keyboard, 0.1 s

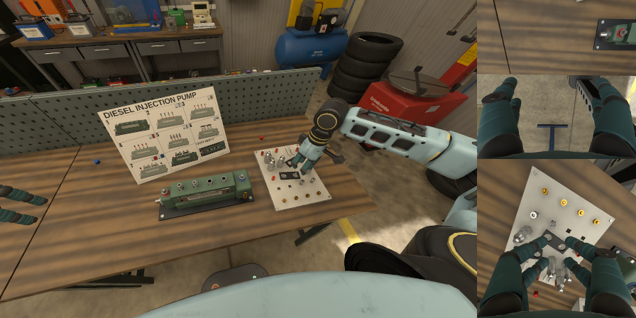R 236 470 339, 0 100 -1, -76 -1 -66, 24, tips 19 -20 131, 19 20 131, -19 20 131, -19 -20 131. L -445 288 94, 0 100 0, 98 0 22, 112, tips 19 66 131, 19 -66 131, -19 -66 131, -19 66 131. Base. Head -13 52. Camera 594, 0 78 62, 100 0 0

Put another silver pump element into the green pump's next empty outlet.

R> d1 f11
